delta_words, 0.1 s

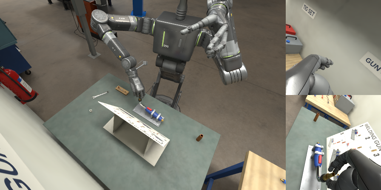R -11 700 553, 0 100 0, 48 0 -87, 16, tips 15 31 125, 23 62 125, 6 62 125, -10 41 65, -22 39 59. L 169 218 392, -83 31 -46, -47 4 88, 96, tips 15 12 123, 21 -106 124, 4 -106 125, -13 -107 122, -28 -104 102. Base. Camera 878, 1 79 62, 100 -1 0

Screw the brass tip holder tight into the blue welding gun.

R near 3 ccw 12t500500500m500501500r500499501l500500500 L right 1 down 1 near 1 B500500500
